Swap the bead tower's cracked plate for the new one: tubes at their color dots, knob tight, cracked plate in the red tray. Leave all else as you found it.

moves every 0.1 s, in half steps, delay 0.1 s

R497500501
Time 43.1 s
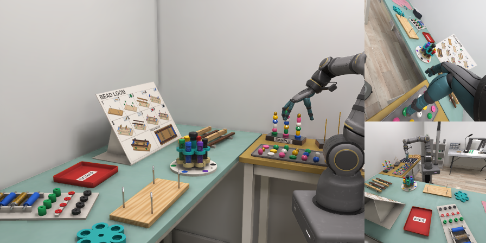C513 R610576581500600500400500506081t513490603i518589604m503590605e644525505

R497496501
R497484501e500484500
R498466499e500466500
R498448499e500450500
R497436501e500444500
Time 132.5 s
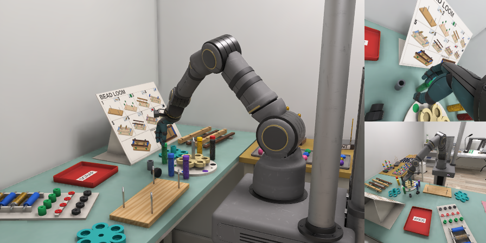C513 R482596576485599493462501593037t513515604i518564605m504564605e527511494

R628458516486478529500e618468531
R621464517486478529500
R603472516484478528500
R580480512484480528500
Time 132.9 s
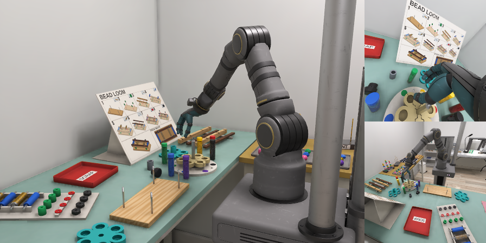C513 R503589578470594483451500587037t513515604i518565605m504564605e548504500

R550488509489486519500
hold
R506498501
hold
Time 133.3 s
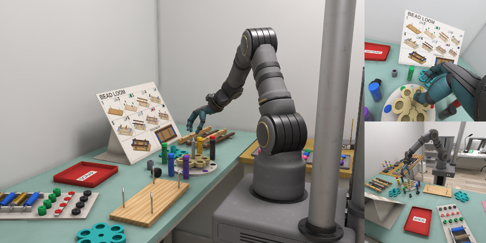C513 R511587580462589475445499583037t513515604i518565605m504564605e554505504

hold
hold
R498500499
hold
R497500498
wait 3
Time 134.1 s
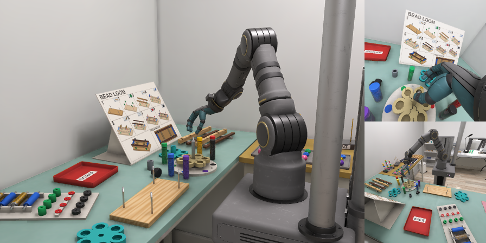C513 R511587579462589475445500583037t513515604i518565605m504564605e554505504

hold
Rt500497501i499504501m500497498
Rt500489502i498512502m500485490
Rt500481500i496519500m501474473
Rt500479498i496519498m501476466
Rt500484497i497513497m501487471
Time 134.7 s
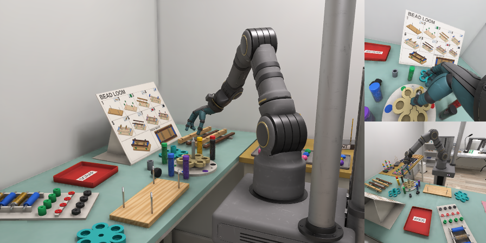C513 R511587579462589475445500583047t513502606i515579606m504544588e554505504

Rt500491498m501498484
Rm501499493
Rm500500495
hold
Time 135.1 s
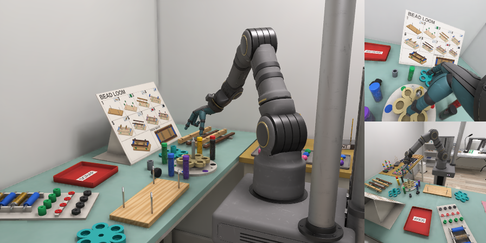C513 R511587579462589475445500583060t513489603i513587605m505537566e554505504

hold
R499504502t500504501i499499500m500500499
R499524502i499498500
R499552502i500499500
R500588500
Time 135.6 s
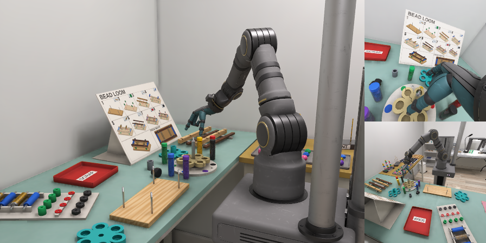C513 R511588579462589475444499583056t513492604i513584605m505537562e554506505

R500612500
R500616500i500503499
R500604500
R500576500500500500500
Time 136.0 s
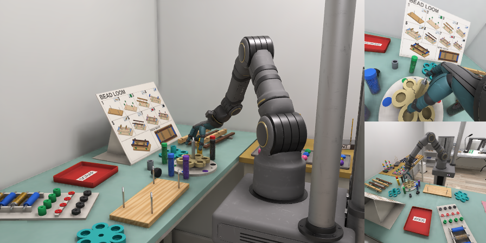C513 R511604579462589475444500583054t513493604i513582606m505537562e554512513

R500550500
R500526500
hold
hold
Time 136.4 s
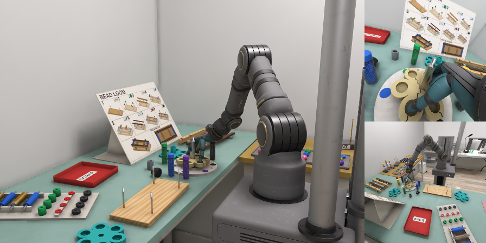C513 R511615579462589475444500583054t513493604i513582606m505537562e554517518

hold
Rt500504500i500501499
Rt500510500i500495499
Rt500508501i500494500
Rt500506501i500497500m500500499
Rt500514500i500489500m500500497
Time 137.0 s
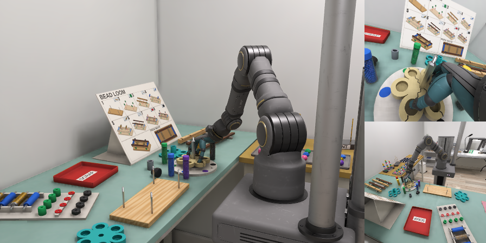C513 R511615579462589475444500583044t513500604i513577606m505537562e554517518

Rt501522499i501481499
Ri501481499m500500497
R500490500t501520499i501481499m500500497
R498476499t501521498
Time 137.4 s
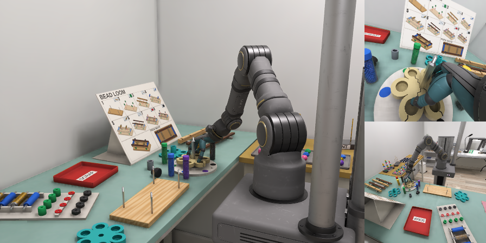C513 R511615579462589475444500583038t513504605i513574606m505537559e554517518

R498454499m500500497
R498434499
R500416500
R500406500t501520498m500500498
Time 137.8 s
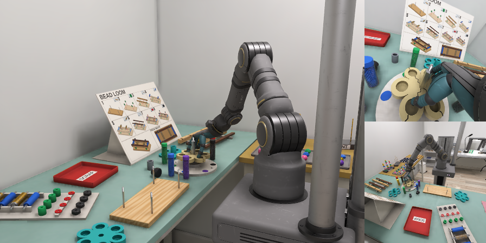C513 R511609579462589475444500583038t513505605i512574606m505537556e554514515

R500400500
R492402498
R461418492498504499500m500501498
R425444483500506500500
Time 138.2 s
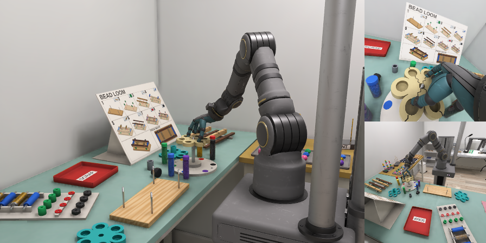C513 R511593579462589475444500583038t513505605i512574606m505537554e554507507

R392478477500508500500
R378504473499510502500
R372520470499510502500
R371528469500510500500
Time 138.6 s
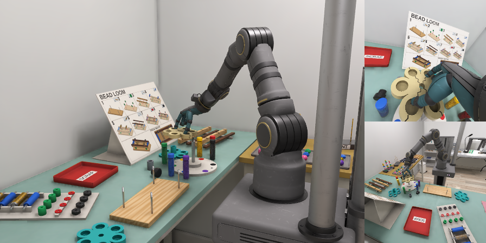C513 R496587576461589476448500585038t512505605i512574606m505538553e550505503

R371530469500510500500
R371532469500512500500
R372530470500512500500
R371530469502512501500
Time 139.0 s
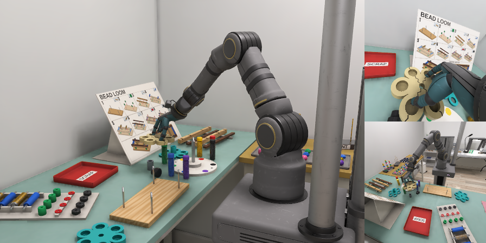C513 R474592571460589478453501588038t512505605i512574606m505538553e541508503

R370530471502510501500
R370530471502510501500
R371530472500510500500
R372530470500510500500
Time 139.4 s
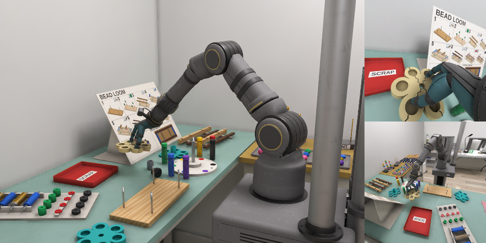C513 R452597567459589481459500591038t512505605i512574606m505538553e527515501

R372530470500510500500
R372530470502512501500
R374534471502512501500
R383540472502510501500
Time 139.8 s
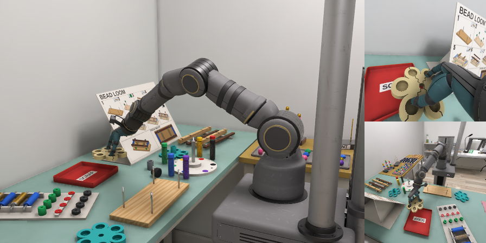C513 R431602562458589483465501593038t512505605i512574606m505538553e511529494

R408548476502510501500
R436550483500510500500
R468536491
R489520496499504502500
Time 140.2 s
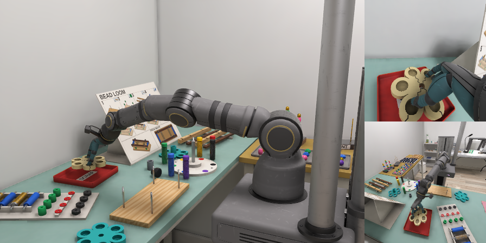C513 R414610558457589487470500595038t512505605i512574606m505538553e502549491

R497504501
hold
hold
hold
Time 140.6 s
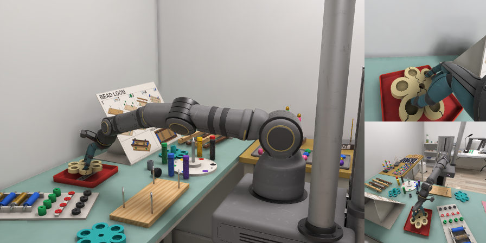C513 R412612557456589487472500596038t512505605i512574606m505538553e502553491

R497500505
R493506508
R493522508
R495536504
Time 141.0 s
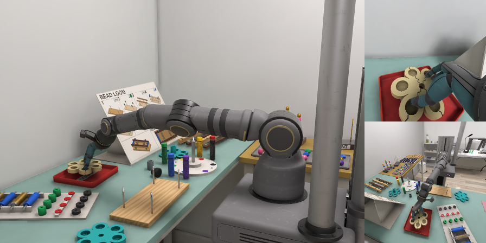C513 R411613558456589487472500596038t512505605i512574606m505538553e502555492

R499540502
R500532500
R502520501
hold
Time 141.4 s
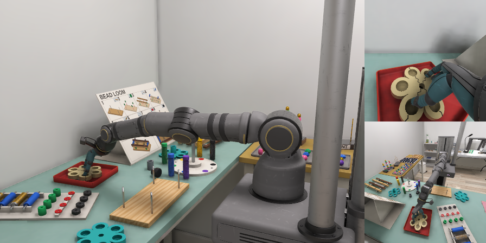C513 R411619558456589487472500596038t512505605i512574606m505538553e503561495

hold
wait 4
R502498501
hold
hold
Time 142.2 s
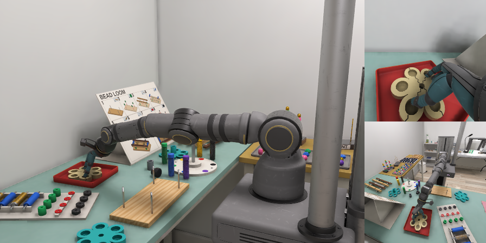C513 R411620558456589487472500596038t512505605i512574606m505538553e503562495

hold
Rt501510500i501490500
Rt499500500i500499500
Rt500499500i500501500
R502494501t500498500i500501500
R502474501t500498500i500502500
R502448497t500498500i500502500
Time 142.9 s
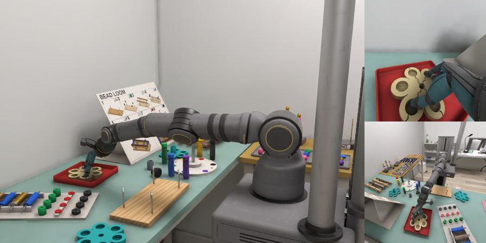C513 R411619558456589487472500596042t512503605i512577606m505538553e503561495

R511436472t500492500i500507500m500499504
R521436441m500500505
R532452406m500500505
R542470384m500500505
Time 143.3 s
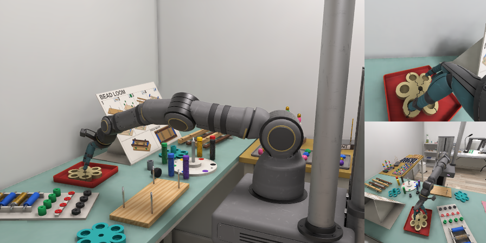C513 R413609553456589487472500596053t512495605i512583605m505537556e501550489

R548486373m500499504e516406388
R549492370m500499504e523422392
R549494371e530436396
R548494373e536448399
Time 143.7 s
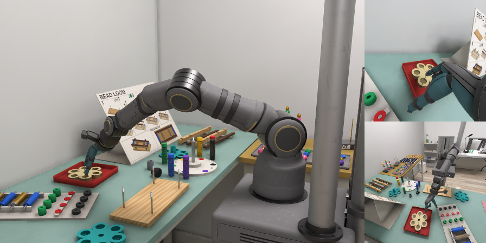C513 R420606532456589487472500596053t512494605i512584605m505536561e503532470

R548496373e541458397
R548494373e543470394
R546494372e550482390
R546494372e554494386
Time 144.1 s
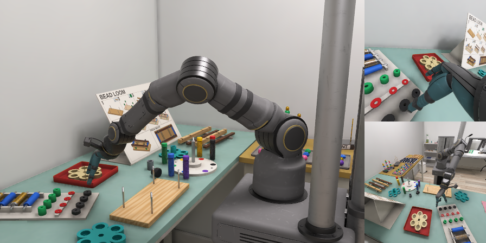C513 R428605510456589487472500596053t512494605i512584605m505536562e510524454

R546494372e562506384
R546494372e570516383
R546494372e577526387
R545494374e585536392
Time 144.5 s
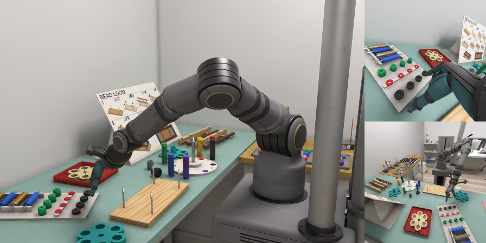C513 R436605488456589487472500596053t512494605i512584605m505536562e520523434

R545494374e592544400
R546498372e595550411
R544512376
R542532384
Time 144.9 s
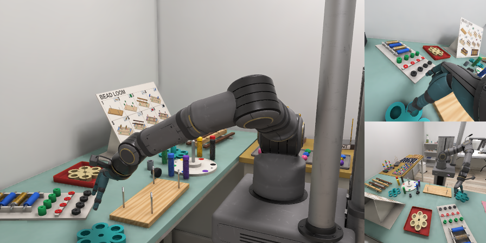C513 R443604467456589487472500596053t512494605i512584605m505536562e535530417

R532550413
R519560444
R509550475499500497500
hold
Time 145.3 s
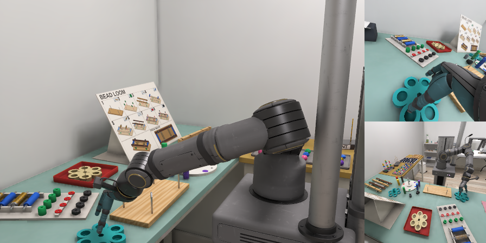C513 R448612452456589488472500596053t512494605i512584605m505536562e546539408

hold
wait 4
R499500502
hold
hold
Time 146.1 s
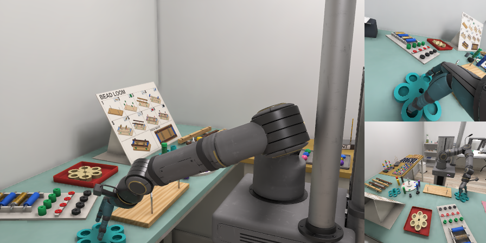C513 R448614451457589487472500596053t512494605i512584605m505536562e545541408

R502512505500502500500
R504526509
R504534509
R502532508
R503522504
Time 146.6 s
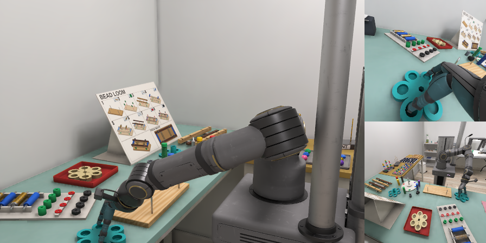C513 R449618452457589488473500596053t512494605i512584605m505536562e544543407

R501512503
hold
hold
hold
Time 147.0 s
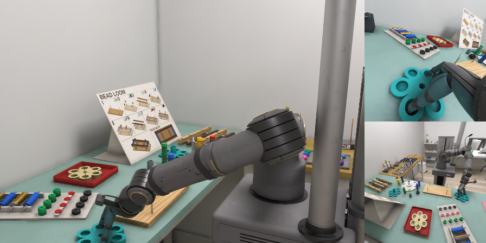C513 R449621453457589488473500596053t512494605i512584605m505536562e543544407

Rt500502500i500498500
Rt500507500i500493500
hold
Rt500508501i500493501m500500499
Rt501517500i501484500m500500497
Rt501522499i501479499
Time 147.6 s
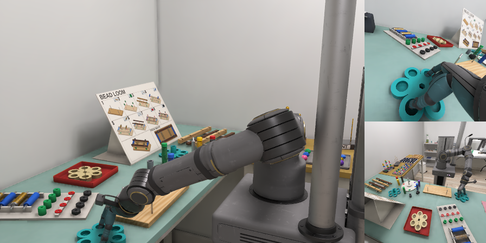C513 R449620453457589488473500596044t513500605i513577606m505536562e543544407

R499500502m500500497
R499490502t500520498i501481498m500500497
R499474502
R499446502499498502500m500500497
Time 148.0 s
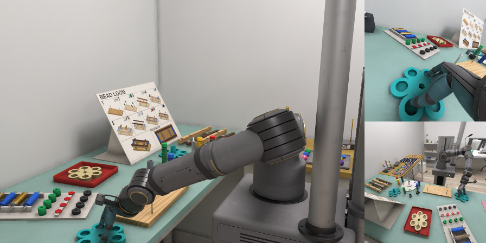C513 R449620453457589488473500596038t513504605i513574606m505536558e544544407

R499420502499496502500
R501394503500494500500
R500376509500494500500m500500498
R497374530500494500500
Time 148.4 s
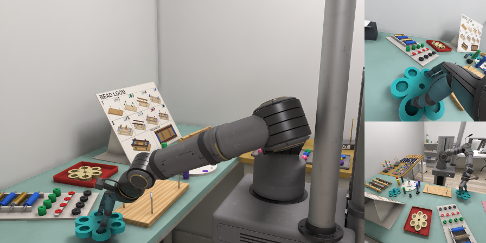C513 R449609453456589487471500596038t513504605i513574606m505537556e547537409

R497386560500494500500
R495414596500494500500m500501498
R495444621500494500500
R498470636500494500500
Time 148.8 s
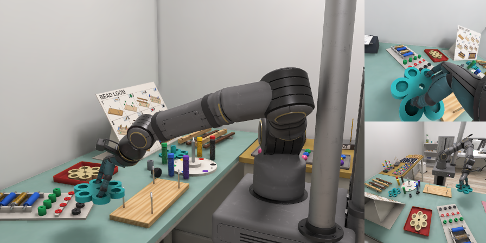C513 R449589460457589485468500595038t513504605i513574606m505537554e548524415

R501484642500494500500
R507492644500494500500
R513496645500494500500
R519496643500492500500
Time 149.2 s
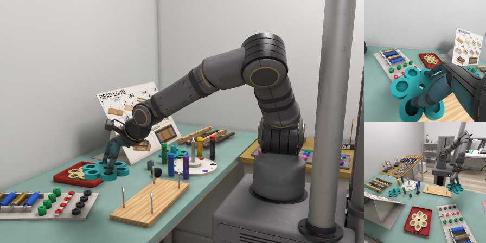C513 R449586483458589483464501593039t513504605i513574606m505538553e540510432

R524496642
R528494630501494503500
R532492620502494501500
R533492610
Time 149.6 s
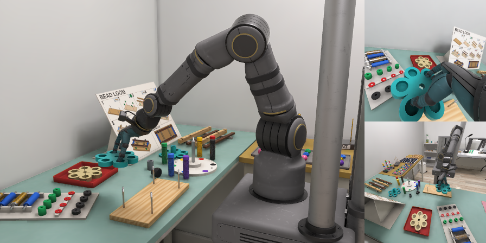C513 R452586506459589481460501592039t513504605i513574606m505538553e538500456

R536492604502496501500e525490591
R538494601500496500500e524494580
R546494606500496500500e525498571
R558494614500494500500e521502562
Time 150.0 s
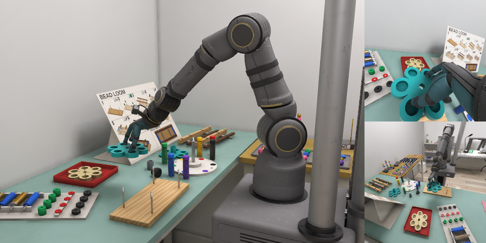C513 R458585523459589481458500591039t513504605i513574606m505538553e542498473

R568494620502494501500e516504554
R577494621502492501500e511508547
R584494617e505508544
R591496612500494500500
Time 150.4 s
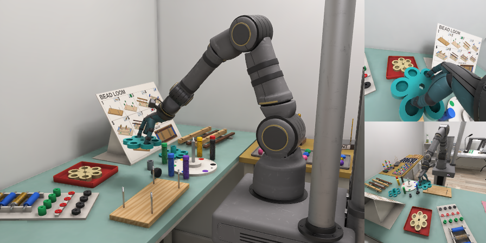C513 R468584542460589479455500589039t513504605i513574606m505538553e544498483

R597496606500494500500
R602498600500492500500
R607498596
R612498592500494500500
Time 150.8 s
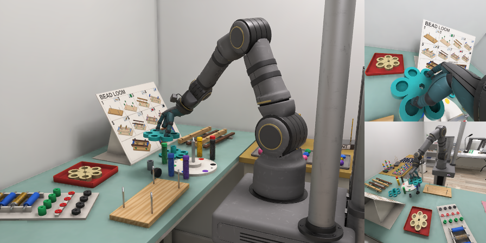C513 R484583561460589478451500587039t513504605i513574606m505538553e545500490

R610502582500494500500
R606510573500494500500
R586520555500494500500
R562528537500494500500
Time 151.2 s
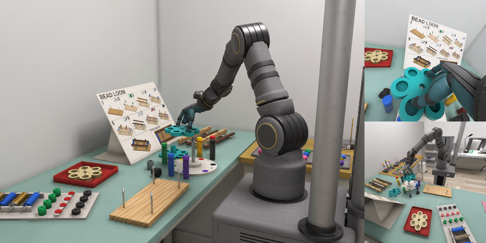C513 R503584575461589476448500585039t513504605i513574606m505538553e547503498

R535526519
R516516509
R503508502500498500500
hold
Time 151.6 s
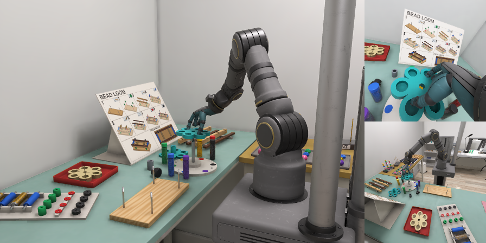C513 R511588580462589475445500584039t513504605i513574606m505538553e548506504

hold
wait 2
Rt502520499
hold
hold
